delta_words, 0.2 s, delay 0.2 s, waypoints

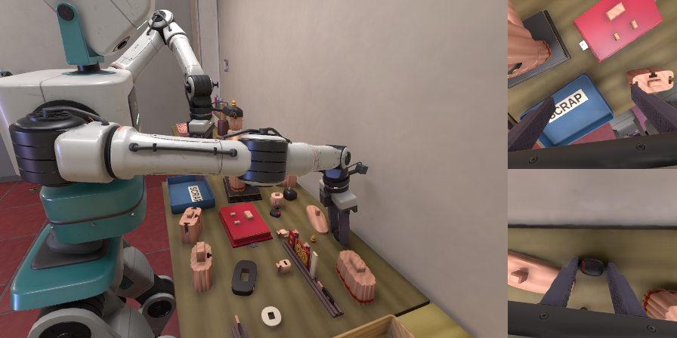R 263 500 648, 20 98 4, 22 0 -98, 48. L -154 355 799, 0 100 0, -8 0 -100, 128. Base. Camera 518, 1 41 91, 100 -1 0

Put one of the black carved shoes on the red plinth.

R right 0 tipaway 0 close 41 L right 0 B500500499
